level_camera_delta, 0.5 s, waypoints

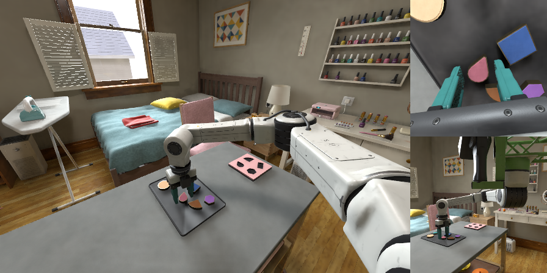R -82 456 430, 0 100 0, 87 0 50, 49. Base. Camera 480, 0 44 90, 100 0 0

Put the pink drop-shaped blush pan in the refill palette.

R500500500500500500479 B500500500
